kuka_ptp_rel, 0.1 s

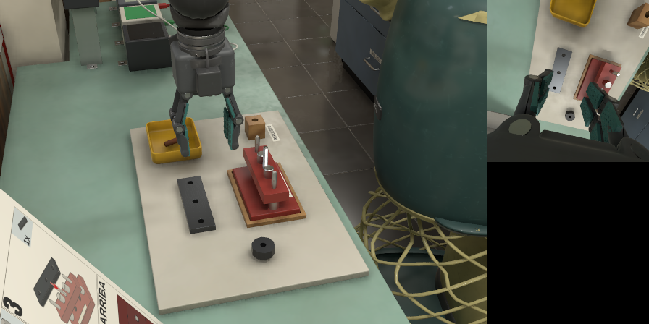R joints 129 -3 78 91 -49 -79 -18, 536 309 141, -1 0 -100, -97 -23 1, 60. Torso joints 424. Camera 491 1051 623, -1 -81 -58, -100 1 0

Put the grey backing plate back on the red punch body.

PTP_REL {A1 -0.83, A2 -0.37, A3 -0.72, A4 0.35, A5 -0.81, A6 1.08, A7 0.29}
